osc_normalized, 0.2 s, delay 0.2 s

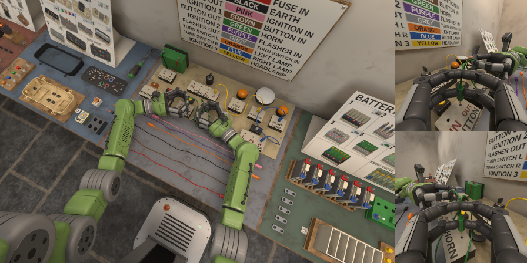R 618 104 95, 40 91 -6, 92 -40 0, 0, tips 18 -7 132, 18 5 131, -18 11 130, -18 -12 130. L 617 161 95, 59 -81 -4, -81 -59 1, 0, tips 19 7 130, 18 -6 132, -18 -12 130, -18 10 130. Base. Camera 297 -50 790, 29 16 -94, 46 -89 -1

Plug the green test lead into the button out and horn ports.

[-0.001, 0.003, -0.008, 0.000, 0.000, 0.000, 1.00, 0.000, 0.000, 0.000, 0.000, 0.000, 0.000, 0.000, 0.000, 0.000, 0.000, 0.000, 0.000, 0.005, -0.005, -0.006, 0.000, 0.000, 0.000, 1.00, 0.000, 0.000, 0.000, 0.000, 0.000, 0.000, 0.000, 0.000, 0.000, 0.000, 0.000, 0.000, 0.000, 0.000, 0.000]
